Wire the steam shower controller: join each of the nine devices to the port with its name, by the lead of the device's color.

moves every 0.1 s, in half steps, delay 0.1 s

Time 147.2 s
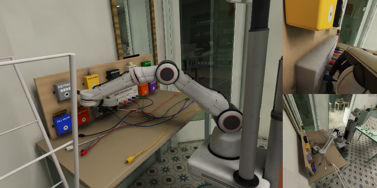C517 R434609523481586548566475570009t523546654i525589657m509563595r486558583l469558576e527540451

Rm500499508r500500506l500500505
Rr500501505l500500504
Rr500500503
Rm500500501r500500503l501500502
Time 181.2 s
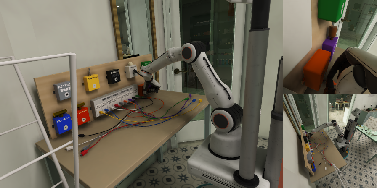C517 R502611603468590528566500575000t524556654i527573657m509562597r486558586l469557578e564523479

hold
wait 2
R502500500
R502500502
Rt500501499
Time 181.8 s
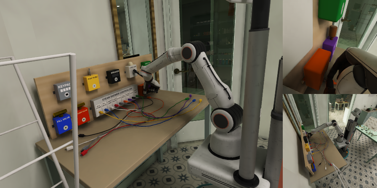C517 R502612603468590528566500575000t524556654i527573657m509562597r486558586l469557578e564523479

hold
hold
R505498497500498502500t500500499i500501499m500500501
R507500494500496502500t500493501i499509500m500500503r500500503l501499502
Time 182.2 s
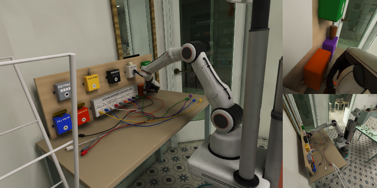C517 R502612603467590528565500576000t524555654i527574656m509562597r486558586l469557578e565523479

R511500494500492500500t500486502i498517500m500500507r500501505l500500502
R513500493500490500500t500485502i498518501m500500508r500501505l500500502
R515502493500488500500m500500503r500500503l500500502
R515504493500486502500t500497499i499504500m500500502r500499502l500500502
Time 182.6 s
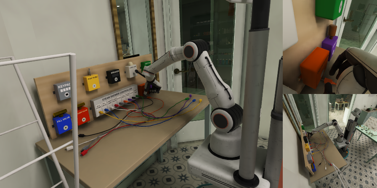C517 R505612602466590526560500580016t524540656i525593657m509562605r486558592l469557581e567521477

R513506493500486502500l500500502
R511506494500488500500i500499500r500499501
R505504497500492500500l501499501
R504504497500494500500l501499501
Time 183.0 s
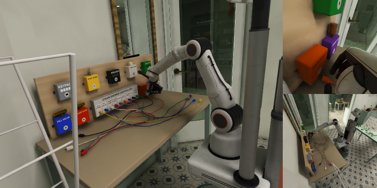C517 R506614601463590523552500585016t524540655i524593657m509561605r486557593l469557583e570520476

Rl501499501
hold
R502498500
hold
R502500500t500503500i500497500
R503508504t500502499i500498499
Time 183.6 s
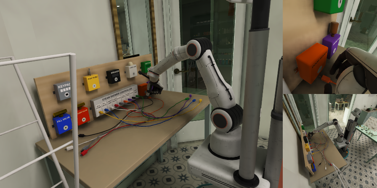C517 R506615601463590522551500586015t524540655i525592657m509562605r486557594l470556584e570520476

R506516509500502500500t501508497i501492496m500500497r500501497l500500498
R506522511t500503500i500498500m499500500r500500501l500500501
R504522507500504500500t500503499i500495499m500500499r500500499l501500499
R503520504t500497502i500501502m500500502r500500501l501500501
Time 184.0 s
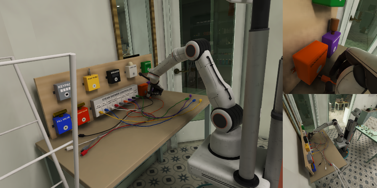C517 R507619603463590522553501585008t525546653i525588656m509561604r486557593l470556584e569522479

R502514500t500501500i500497500m500501500
R502508500t500499501i500502501m500501501r500500501l500500501
hold
Rm500500501
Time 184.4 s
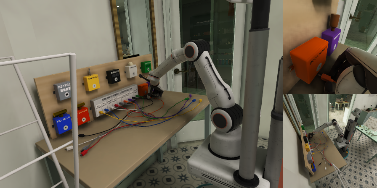C517 R507621604463590523553500585008t525545654i525588656m509562605r486557594l470556584e568522480

Ri499502501
Rt500502501i500498501
Rt500505501i500496501
hold
Rt499504500i500495500
Ri500495500
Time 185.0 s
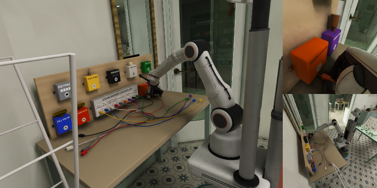C517 R507621604463590523553500585002t525549655i525584657m509562605r486557594l470556584e568522480

Rt500500499i501497499
Rt501505496i502494496m500500497r500500497l500500497
Rt501511494i502489493m500499495r500500496l501501496
Rt501510496i501491495r500500496
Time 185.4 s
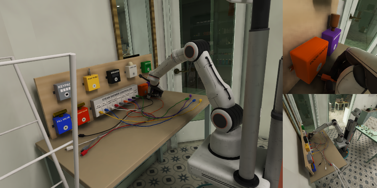C517 R507622604464590523553500585000t525550653i526582656m509561602r486557591l470556582e568522480

Rt500505499i500495498m500500495r500500496l501501496
Rt500503499i500497499m500500495r500500496
Ri501496498m500500496r500501496l501501497
Rt501505498i501495497m500500496r500501496l500501497
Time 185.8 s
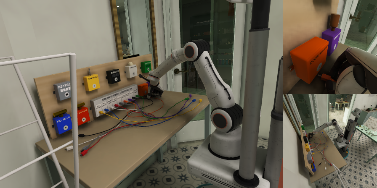C517 R507622604464590523553500585000t525550653i526582656m509561596r486557586l470557577e568522480

Rt501507498i501493497m500500496r500501496l500501497
R502498498t500503499i500497499m500500496r499501496l500501497
R507490494t500505498i501495498m500501497r499501497l500501497
R512482489t500503499i500496498m500502498r499501497
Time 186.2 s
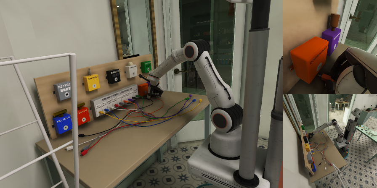C517 R508621603464590522553500585001t525550654i526583656m509562591r486559581l469559573e569522479

R519474482500506500500i501496498m500502498r500502498
R523470475500514500500r500502499
R523466471500520500500t501506498i501494498m500501499r500502499
R519464472500522500500t501507498i501493497
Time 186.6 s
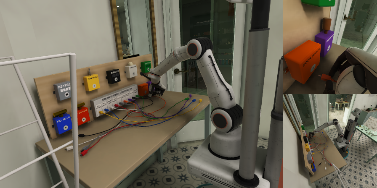C517 R512615599465590526561500580002t525550654i526582656m509564589r486560579l469559572e571519474

R510466478500516498500t501508497i501491496
R503470485t501510496i502490495
R501480494500502500500t501511496i502489495
Rt502510496i502490495
